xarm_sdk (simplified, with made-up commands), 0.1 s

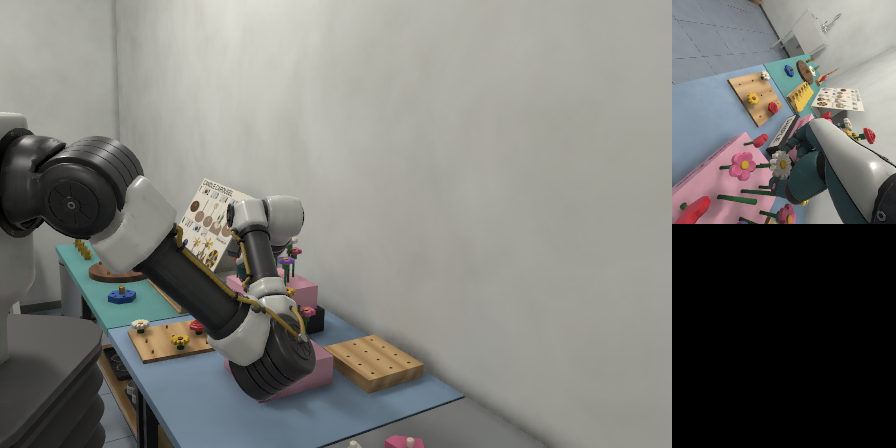R 483 -333 176, 18 -18 -97, 71 71 0, 24, tips 15 20 125, 15 73 126, 7 44 64, -10 42 58, -22 41 52. Base. Camera -632 -452 587, 98 -3 -22, -2 -100 5
arm.set_servo_cartesian([482.6, -332.8, 175.6, -180.0, 15.1, 135.0])
arm.set_gripper_position(209)
arm.move_thumb(14.5, 19.8, 124.5)
arm.move_index(14.6, 72.7, 125.8)
arm.move_middle(6.5, 44.2, 64.4)
arm.move_ring(-10.1, 42.2, 57.6)
arm.move_little(-21.7, 41.3, 52.4)
base.move(0.0, 0.0, 0.0)

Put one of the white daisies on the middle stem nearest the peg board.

arm.set_servo_cartesian([482.7, -332.7, 186.6, -180.0, 15.1, 135.0])
arm.set_gripper_position(304)
arm.move_thumb(14.6, 12.2, 124.5)
arm.move_index(14.6, 80.7, 125.8)
arm.move_middle(6.5, 43.7, 67.9)
arm.move_ring(-10.1, 42.2, 59.5)
arm.move_little(-21.1, 40.5, 53.0)
